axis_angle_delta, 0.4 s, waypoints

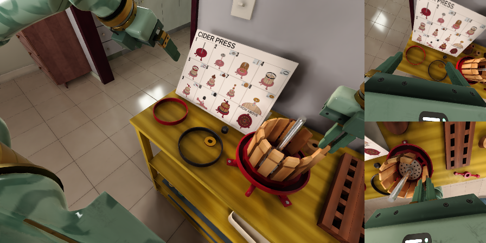R 498 -107 1016, -1 0 -100, -15 -99 0, 7. L 457 329 1131, 63 0 -77, -1 -100 0, 110. Base. Camera 147 44 1331, 55 37 -75, 55 -83 0

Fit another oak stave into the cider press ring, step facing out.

right position: 0.1 0.1 -1.1; rotation: 0.66 -0.75 -0.03 0.3; gripper: 0.0
left position: 0.0 0.0 0.0
base: 0.0 0.0 0.0
